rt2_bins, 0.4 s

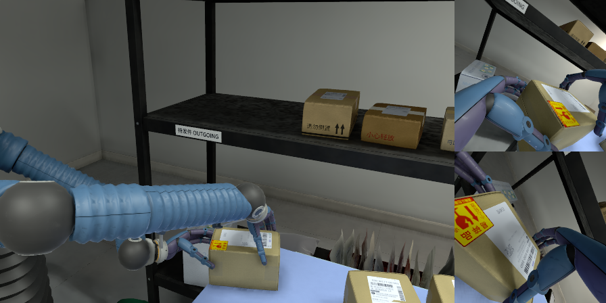R 875 -358 110, 29 -4 -96, 42 90 9, 116, tips 13 -29 138, 22 111 141, 5 112 141, -11 113 137. L 745 -299 77, 88 -40 -26, -42 -91 0, 116, tips 14 28 138, 23 -113 141, 6 -113 141, -11 -114 137. Camera 489 -1219 731, 28 90 -34, 95 -30 1

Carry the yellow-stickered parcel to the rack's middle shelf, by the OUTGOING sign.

0 128 129 137 128 128 128 11 128 128 128 128 128 128 128 128 128 128 128 128 128 129 136 128 128 128 13 128 128 128 128 128 128 128 128 128 128 128 128
